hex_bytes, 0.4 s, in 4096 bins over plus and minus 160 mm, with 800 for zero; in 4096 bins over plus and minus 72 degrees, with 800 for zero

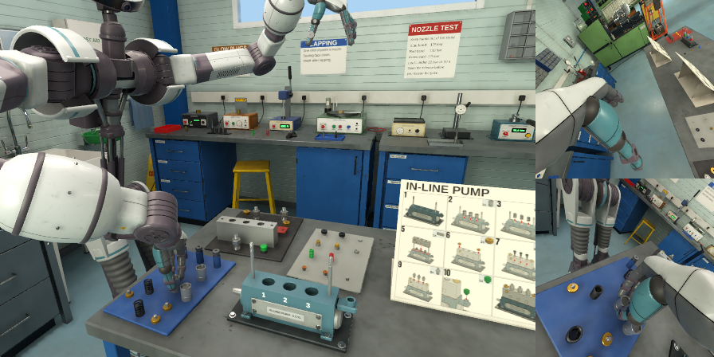R -254 493 698, 0 100 -1, -2 1 100, 19, tips 21 36 153, 34 75 155, 9 77 154. L 216 -98 1191, -1 100 0, -99 -1 10, 119, tips 21 14 152, 30 -130 154, 6 -130 154. Base. Camera 540, -1 32 95, 100 3 0

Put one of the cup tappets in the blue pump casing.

7EA809773800800800F648018008097FD7ED7FD800800800800800800800800800000800800800800800800800800800800800800
